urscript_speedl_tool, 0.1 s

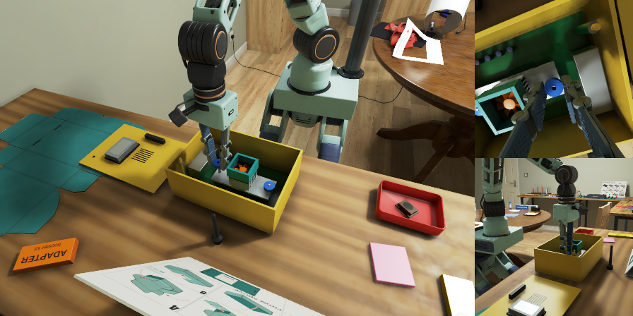R -65 465 464, 0 100 -1, -86 1 52, 25. Base. Camera 545, -3 71 71, 100 4 0

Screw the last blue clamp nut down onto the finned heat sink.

speedl(in_tool([0.005, 0.005, 0.027, 0.00, 0.00, 0.00]), a=5)
rq_move(255)
set_base([0.000, 0.000, 0.00])
